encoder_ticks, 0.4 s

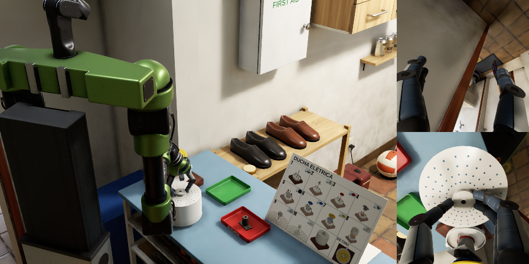R joints -21 -8 118 -39 -97 -112, 420 -163 993, 0 0 -100, -55 83 0, 34, tips 0 -25 145, 12 26 146, -12 26 146. L joints 41 37 76 -30 -114 -46, 532 686 1112, 33 34 -88, -94 6 -33, 126, tips 0 75 145, 12 -74 147, -12 -74 147. Torso joints 771. Base. Camera -994 -765 2129, 82 30 -49, 34 -94 -2
1806,1955,3390,1600,942,777,34,0,-25,145,12,26,146,-12,26,146,2514,2464,2917,1707,753,1525,126,0,75,145,12,-74,147,-12,-74,147,771,0,0,2048

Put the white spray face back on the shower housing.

1807,1962,3408,1598,922,760,20,0,-10,140,12,15,143,-12,13,143,2514,2464,2917,1707,754,1525,126,0,75,145,12,-74,147,-12,-74,147,772,0,0,2048
